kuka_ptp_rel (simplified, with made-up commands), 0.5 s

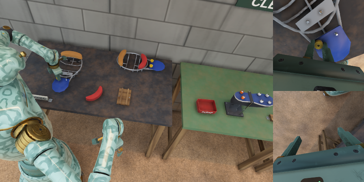R joints 50 84 -44 128 124 -113 79, 339 -378 206, 0 0 -100, -1 100 0, 110. L joints 67 67 -86 127 96 -95 -90, 342 283 78, -1 1 -100, -1 -100 -1, 23. Torso joints 364. Base. Camera 112 -686 1218, 43 40 -81, 78 -62 11

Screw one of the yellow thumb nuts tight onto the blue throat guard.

R: PTP_REL {A1 0.08, A2 -0.12, A3 0.01, A4 -0.02, A5 0.09, A6 -0.20, A7 0.17}
L: PTP_REL {A1 -1.11, A2 -0.03, A3 0.78, A4 -0.25, A5 -0.64, A6 0.20, A7 -22.42}
L: GRIP(15.1)
